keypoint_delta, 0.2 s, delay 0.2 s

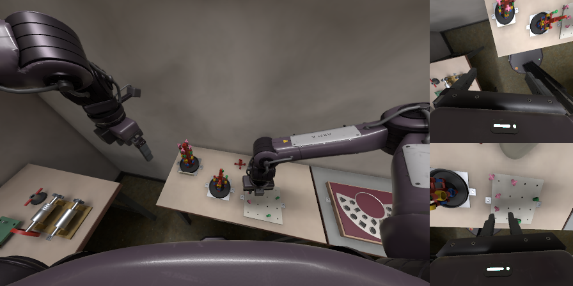R 175 622 226, 11 99 4, 99 -11 -1, 29. L -246 353 258, 0 100 0, 87 0 -48, 110. Base. Camera 757, 0 78 62, 100 0 0

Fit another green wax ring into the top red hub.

R551554438518501492516493505 L500500500500500500500500500 B500500500
